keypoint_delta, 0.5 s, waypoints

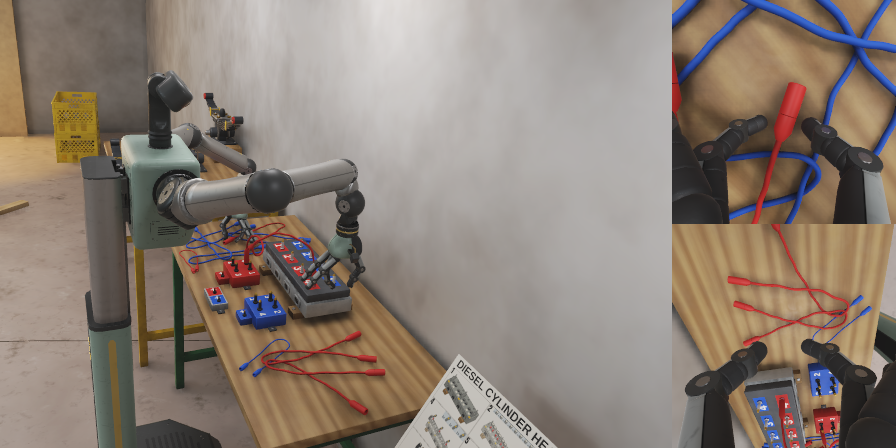R 82 733 1367, 0 100 -1, -94 0 -33, 33, tips 0 -26 145, 23 102 129, 0 25 146, -23 102 129. L -353 1006 2198, -13 95 -29, -94 -2 33, 33, tips 0 27 145, 23 -103 129, 0 -24 146, -23 -101 130. Base. Camera 1026, 3 38 92, 100 -9 0

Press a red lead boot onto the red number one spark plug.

R501500500t500499500i500500501m500500500r500500500 L500500500514501494485500505t500491500i500499500m500507500r500498498 B500500500
